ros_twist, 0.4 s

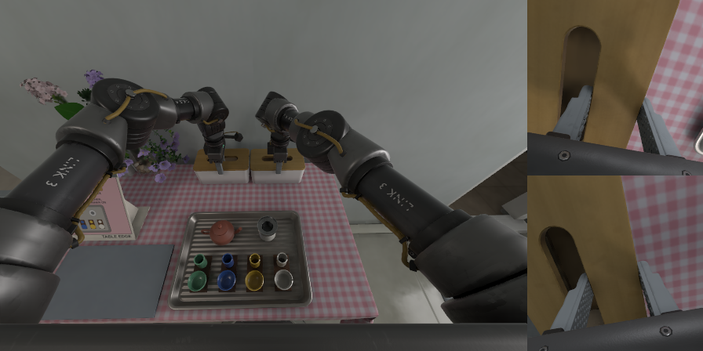R 663 -59 96, 0 0 -100, -100 -2 0, 48. L 661 171 96, 0 0 -100, -100 -2 0, 48. Base. Head 0 50. Camera 128 0 672, 64 0 -77, 0 -100 0

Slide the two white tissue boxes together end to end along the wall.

right_twist: {linear: {x: -0.001, y: 0.010, z: -0.005}, angular: {x: 0.00, y: 0.00, z: 0.00}}
right_gripper: {position: 0.038}
left_twist: {linear: {x: 0.000, y: -0.011, z: -0.006}, angular: {x: 0.00, y: 0.00, z: 0.00}}
left_gripper: {position: 0.038}
cmd_vel: {linear: {x: 0.000, y: 0.000}, angular: {z: 0.000}}
head: {pan: 0.00, tilt: 0.00}
